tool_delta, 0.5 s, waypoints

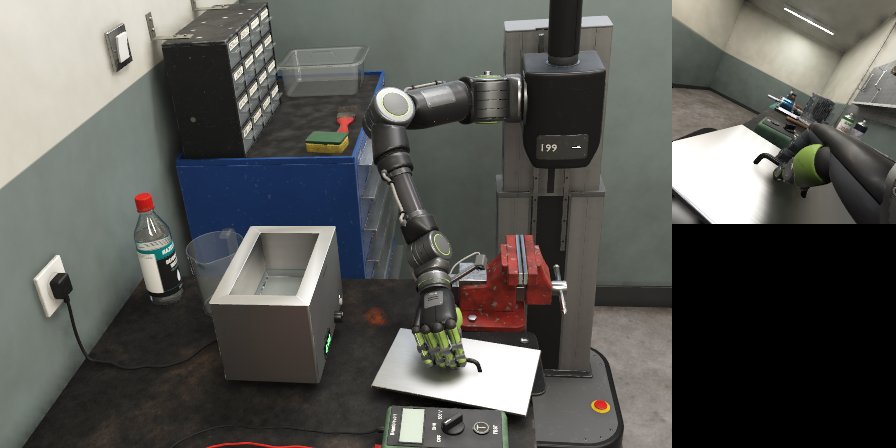R 134 826 993, 21 86 -46, -26 -40 -88, 0, tips 16 43 113, 24 62 112, 6 54 115, -11 53 111, -28 77 99. Camera 1668, -5 48 88, 100 9 0

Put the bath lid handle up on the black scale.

R499500500500500500507t500494500i500506501m499507500r500508501l500506499
